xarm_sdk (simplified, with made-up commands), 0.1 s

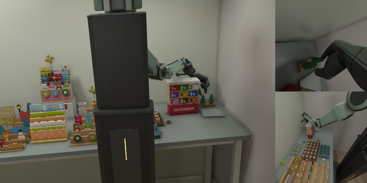R 618 -511 114, -34 -25 -91, 60 -80 0, 18, tips 20 30 149, 20 82 150, 8 52 90, -13 48 80. Base. Camera -1219 -98 781, 94 3 -33, 1 -100 -5
arm.set_servo_cartesian([618.2, -511.3, 114.1, -179.7, 25.1, 37.0])
arm.set_gripper_position(133)
arm.move_thumb(19.6, 30.3, 149.0)
arm.move_index(20.3, 82.4, 150.0)
arm.move_middle(8.0, 52.4, 90.1)
arm.move_ring(-13.4, 48.2, 79.8)
base.move(0.0, 0.0, 0.0)

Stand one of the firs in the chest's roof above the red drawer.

arm.set_servo_cartesian([619.4, -512.5, 87.9, -180.5, 25.0, 36.1])
arm.set_gripper_position(130)
arm.move_thumb(18.9, 30.2, 148.4)
arm.move_index(20.0, 82.5, 149.7)
arm.move_middle(7.2, 52.6, 89.7)
arm.move_ring(-13.4, 48.1, 79.2)
base.move(0.1, 0.0, 0.0)
